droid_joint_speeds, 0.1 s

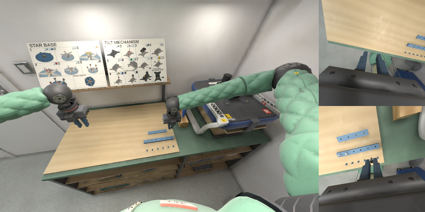R joints 92 43 -116 126 76 -69 82, 571 -128 919, 0 0 -100, 6 -100 0, 10. L joints 84 78 -89 134 85 -87 60, 535 370 1059, 0 0 -100, 6 -100 0, 26. Torso joints 768. Base. Head -6 43. Camera 144 -6 1532, 72 -7 -69, -10 -100 0

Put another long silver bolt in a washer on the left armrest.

[0.37, 0.45, -0.05, 0.18, 0.29, -0.09, -0.39, 1.00, 0.03, 0.00, 0.02, 0.00, 0.04, -0.03, -0.01, 0.76, -0.025, 0.000, 0.000, 0.00, 0.00, 0.00]
